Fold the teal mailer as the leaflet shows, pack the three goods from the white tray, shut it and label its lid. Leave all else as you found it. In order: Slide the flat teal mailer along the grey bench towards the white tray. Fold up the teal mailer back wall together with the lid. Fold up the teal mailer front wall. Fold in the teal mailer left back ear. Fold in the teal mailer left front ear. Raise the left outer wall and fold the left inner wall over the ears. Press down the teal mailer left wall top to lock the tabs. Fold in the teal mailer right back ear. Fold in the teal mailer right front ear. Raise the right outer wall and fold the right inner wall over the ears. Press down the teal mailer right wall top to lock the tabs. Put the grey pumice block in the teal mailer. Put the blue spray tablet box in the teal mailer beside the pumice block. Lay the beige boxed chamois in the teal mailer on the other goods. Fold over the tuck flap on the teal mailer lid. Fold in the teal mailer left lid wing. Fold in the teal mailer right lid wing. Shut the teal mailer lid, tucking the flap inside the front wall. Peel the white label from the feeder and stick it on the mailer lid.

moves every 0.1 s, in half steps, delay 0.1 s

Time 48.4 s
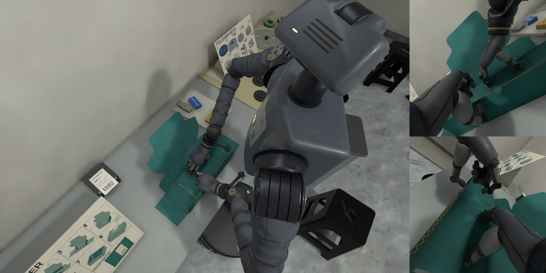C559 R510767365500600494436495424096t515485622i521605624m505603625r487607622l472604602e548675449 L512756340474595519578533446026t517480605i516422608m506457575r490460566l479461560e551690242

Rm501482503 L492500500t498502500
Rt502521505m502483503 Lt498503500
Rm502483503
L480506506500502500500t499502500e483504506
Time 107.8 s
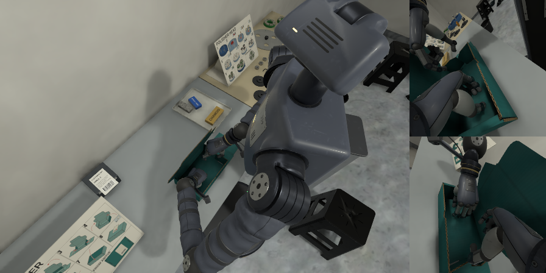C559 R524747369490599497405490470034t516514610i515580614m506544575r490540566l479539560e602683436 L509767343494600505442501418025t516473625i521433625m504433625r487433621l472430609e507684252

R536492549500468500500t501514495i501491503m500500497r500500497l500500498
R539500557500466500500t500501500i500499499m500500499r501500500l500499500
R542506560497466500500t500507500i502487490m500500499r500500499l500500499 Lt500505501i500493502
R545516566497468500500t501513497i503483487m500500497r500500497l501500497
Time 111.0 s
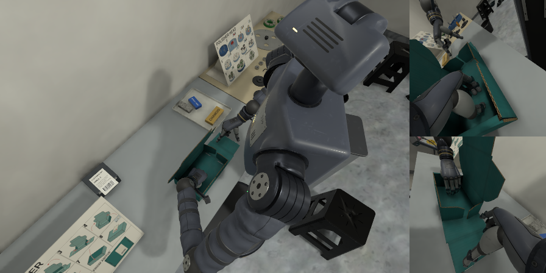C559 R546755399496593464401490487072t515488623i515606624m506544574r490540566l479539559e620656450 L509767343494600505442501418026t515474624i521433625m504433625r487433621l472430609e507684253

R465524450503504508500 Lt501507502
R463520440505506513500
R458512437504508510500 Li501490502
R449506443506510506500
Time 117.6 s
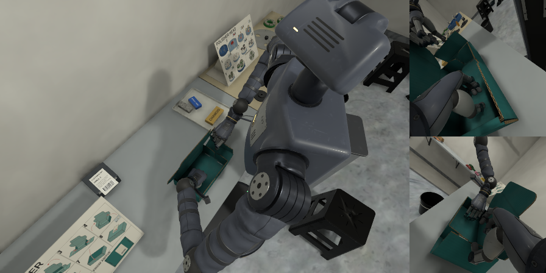C559 R532739379481595474444468424029t516517607i516578607m506544574r490540567l479539560e591655465 L508767342494600504442500418025t514473624i522434625m504433625r487433621l472430609e507684252

R468494461t500499500 Lt501498500
R499494501 Lt501499500
R526492539 Li500493502
R544494564 Lt502500500
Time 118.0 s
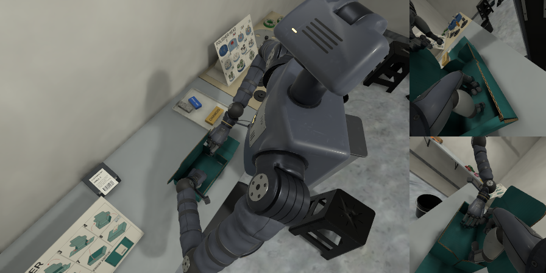C559 R528737373481595474444468423029t516517607i516578607m506544574r490540567l479539560e583660464 L508767342494600505442500418024t514472624i522434625m504433625r487433621l472430609e507684252

R550498572 Li500492502
R548502571499500501500
R548506568497500503500 Lt503499500i500490503
R548508568497500503500e547454500
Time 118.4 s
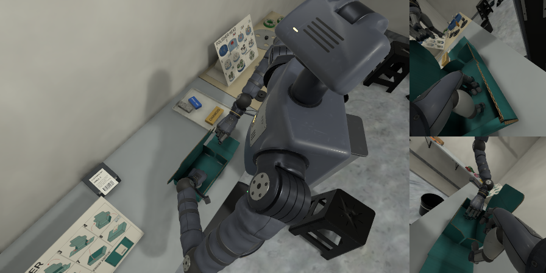C559 R539736388480594473445467424029t516517607i516578607m506544574r490540567l479539560e597649466 L509767342494600505442500418025t513473624i521435625m504433625r487433621l472430609e507684252

R553512575496500504500e528452505 Lt504499501
R556518584495500509500e523460502 Li501489503
R558530584492500511500 Li501488503
R555538575489500514500 Lt504500500i501487502
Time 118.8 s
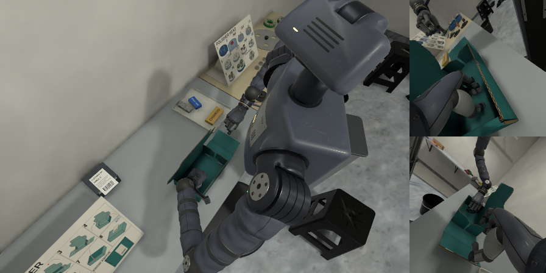C559 R551739404475592470447461425029t516517607i516578607m506544574r490540567l479539560e605639466 L509766342495600505442501418024t514473625i521435626m504433625r487433621l472430609e507684252

R535528547
R512512517497500503500 Li501486502
Lt504500500i501486502
Li501485502
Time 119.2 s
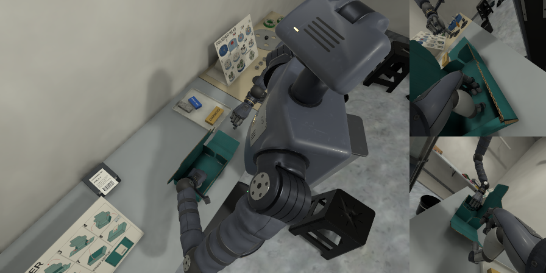C559 R557744413470589465449454427029t516517607i516578607m506544574r490540567l479539560e609640464 L509767342495600505442501418024t514473624i521435625m504433625r487433621l472430609e507684252

hold
Li500485502
R491516495500500497500 Lt504501501
R477548478503500491500 Lt505502501i500485502
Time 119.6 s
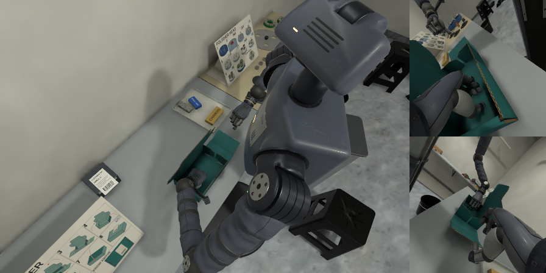C559 R557744412470589466449455427029t516517607i516578607m506544574r490540567l479539560e609640464 L509767342495600505442501419024t514472624i521434625m504433625r487433621l472430609e507684252

R465570464503500489500
R462570461503500491500 Li500484502
R465554461 Lt505503501
R468534461
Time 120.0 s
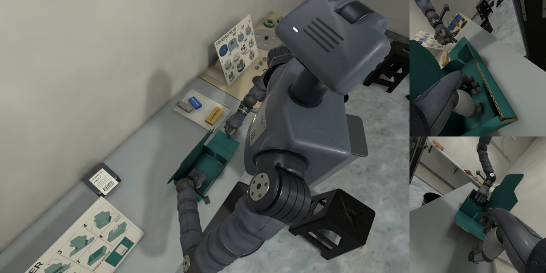C559 R550758405476591467446459426029t516517607i516578607m506544574r490540567l479539560e607654459 L508767342494600505442500419024t514472624i521434625m504433625r487433621l472430609e507684252

R475510465 Lt505504501
R484484479 Li500484502
R488466486501500499500
R485460483503500497500 Lt506505501
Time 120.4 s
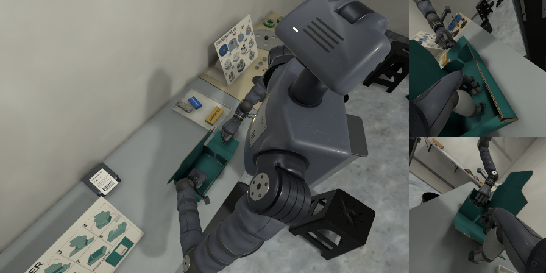C559 R546758399476591468446459426029t516516607i516578607m506544574r490540567l479539560e605659457 L508767342494600505442500419024t514472624i521434625m504433625r487433621l472430609e507684252

R481458476503500497500 Li500483502
R475456468503500497500
R469456460503500497500 Lt506506501
R464458454504500496500
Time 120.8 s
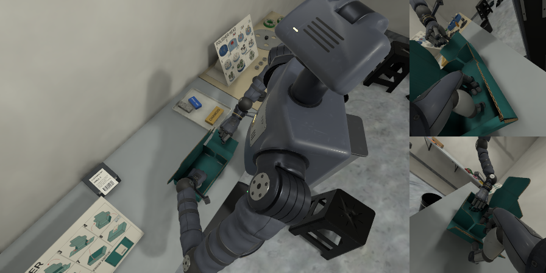C559 R542749393478593470446463425030t516516607i516578607m506544574r490540567l479539560e603655461 L508767342494600505442500419024t514472624i521434625m504433625r487433621l472430609e507684252

R461462449504500496500
R456468442504500496500 Li500482502
R452474437 Lt505505501
R451480436501500499500
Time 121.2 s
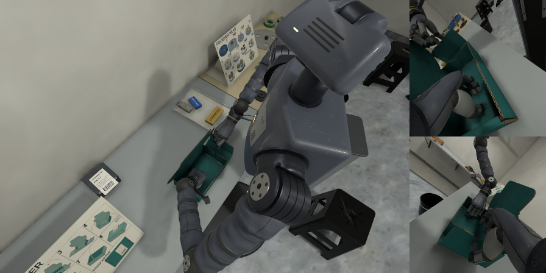C559 R534742382481595474444468424032t516514608i516578607m506544574r490540567l479539560e594655464 L508767342494600504442500419029t517476624i521432625m504433625r487433621l472430609e507684252

R446482423
R444486416t500508497 Lt500494500i501483503
R465488441t500511496 Lt498488499
R504480498496498502500t500513494 Lt497483499i502478504m500499500
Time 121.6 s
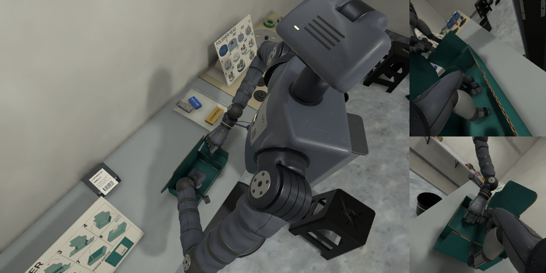C559 R525740372481595476444469423039t516507610i516578607m506544574r490540567l479539560e581661463 L508767341493600502442498418039t520490626i520437624m504434625r487433621l472430609e506683252

R538478547t500514493 Lt497480498
R552488572t500509494 Lt498482498i502477502
R556498581t500499500 Lt498488498
R551504577499500501500t500495502 Lt498500500
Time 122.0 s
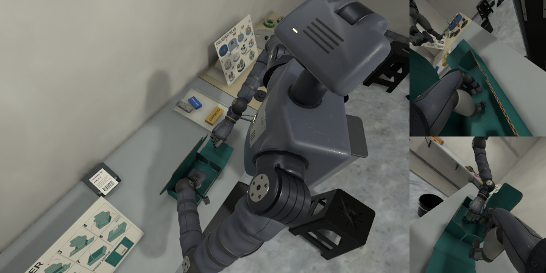C559 R533736381481595474445468423023t516523604i516578607m506544574r490540567l479539560e589654466 L508767342494600505442501418021t517469624i521434625m504433625r487433621l472430609e507684252

R547508570497500503500t500494503e558456500 Lt499505501i502478502
R547510567497500503500e540456502 Lt499507501
R550512575496500507500e531456502 Lt499508501i502477502
R557520585493500510500t500499500 Lt499509501
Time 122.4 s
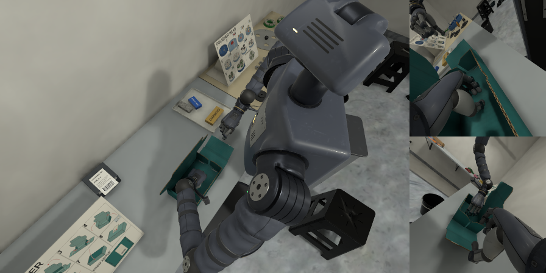C559 R544737396479594472446465424029t516517607i516578607m506544574r490540567l479539560e602643466 L508767342495600505442501418020t516468624i521434625m504433625r487433621l472430609e507684252

R560534585490500513500 Lt499509501
R551538571490498513500 Lt499509501i502477502
R528524538493498507500 Lt499509501
R507508510
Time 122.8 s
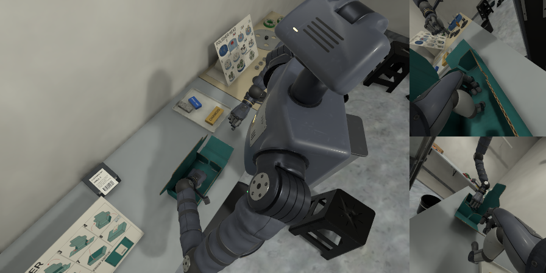C559 R556743412470589466450455426030t516516607i516578607m506544574r490540567l479539560e607640465 L508767342494600505442501418024t515472624i521434625m504433625r487433621l472430609e507684252

hold
Lt499507502
R494506494 L504520490
R481516474506500503500 L498506479497496503500
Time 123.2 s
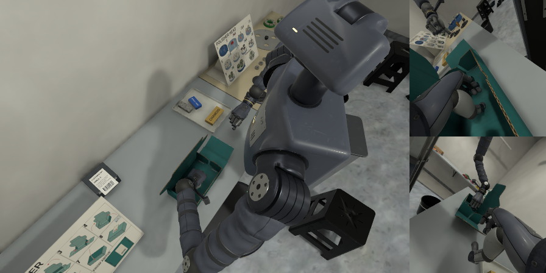C559 R556744412471589465450455426030t516516607i516578607m506544574r490540567l479539560e608641465 L508767342494600505442501418026t515474624i521433625m504433625r487433621l472430609e507684252

R471524453509498505500 L488494463
R466526440510498504500 L479492452497496500500t501499500i501487501
R468528441510498504500 L469492448499498501500t501495499i500505500
R471532450510498504500 L469502454t501494499i499518499
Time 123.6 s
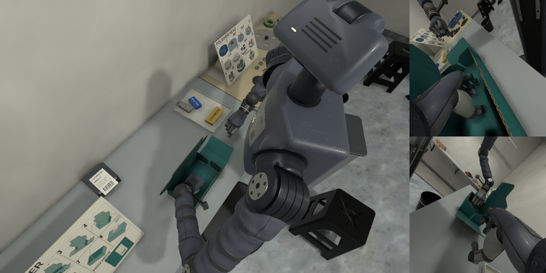C559 R549749402468590470452458423030t516516607i516578607m506544574r490540567l479539560e609648461 L505765334494600503445499417042t514479625i523411627m504433625r487433621l472430609e507681247

R475538460506498503500 L477516467i499519498
R479546466 L485526481i499513498
R481542471500500500500 L491530486i499508499
R477522464 L491530486i499510499
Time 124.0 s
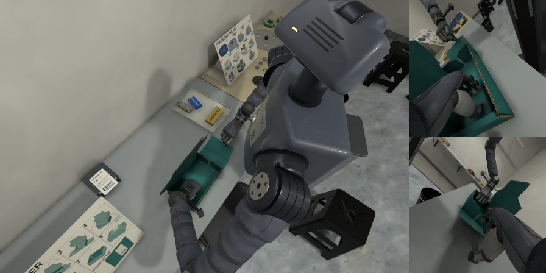C559 R544757393467590473454460421030t516516607i516578607m506544574r490540567l479539560e608659456 L501766329494600505444501417031t515474625i522425626m504433625r487433621l472430609e507678243

R472500462 Li499511499
R477480472501500499500 L491530486i499513499
R483468481 Li499514498
R487462482503500497500 Li499516498
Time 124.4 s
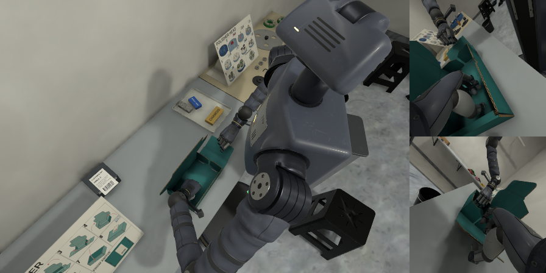C559 R540756387467591474453460421030t516516607i516578607m506544574r490540567l479539560e605664454 L501766329495600506444502417030t515474624i522425626m504433625r487433621l472430609e507678243

R481460476 Lt501499500i498517497
R474458467504500498500 Li498518497
R468460458506500497500 Li499519496
R462462450504502496500 Li500518496
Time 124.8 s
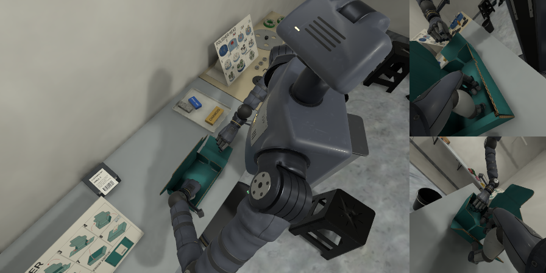C559 R537748381468592476453463420030t516516607i516578607m506544574r490540567l479539560e603661457 L501767329495600505444502417029t515475624i520430626m504433625r487433621l472430609e507679243

R458466446503502497500 Lt501498500
R455470440503500497500 Li500503499
R453474436503500497500t499500500 Lt499504502i500491502
R453482433503500497500 Lt499506502i500488503
